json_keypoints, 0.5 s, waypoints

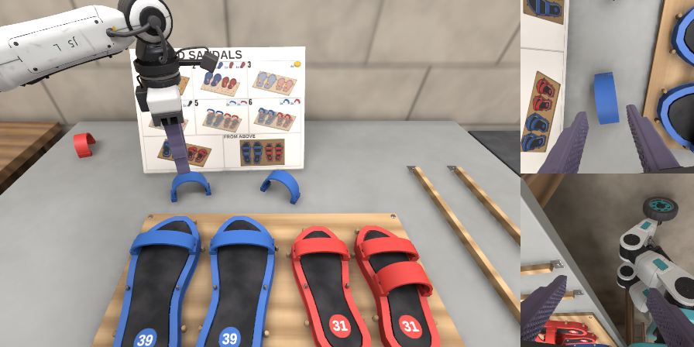R 210 -549 102, 7 61 -79, -99 11 0, 103. L 511 293 108, 0 0 -100, -85 -53 0, 50. Base. Camera 151 22 436, 72 20 -66, 26 -96 0
{"right": {"points": [201.6, -621.8, 197.3, 271.0, -555.5, 102.4, 148.3, -541.9, 102.6]}, "left": {"points": [511.0, 292.8, 227.6, 480.9, 274.2, 107.6, 540.6, 311.3, 107.5]}, "base": [0.0, 0.0, 0.000]}

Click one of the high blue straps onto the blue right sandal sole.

{"left": {"points": [511.1, 292.5, 177.4, 481.0, 274.3, 57.4, 541.0, 310.9, 57.3]}, "base": [-0.2, 0.0, 0.000]}
